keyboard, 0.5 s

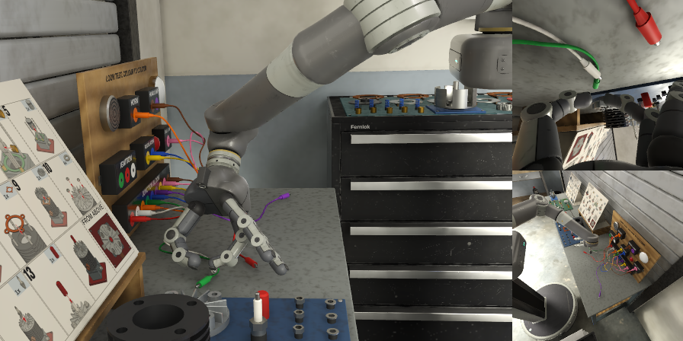R -97 380 877, -17 75 -64, 91 -12 -39, 17, tips 0 -21 158, 30 124 158, 0 19 160, -30 125 157. Base. Camera 411, -1 24 97, 100 3 0

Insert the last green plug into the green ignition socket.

> f18 x4 thumb 0 4 0 middle 0 -4 0
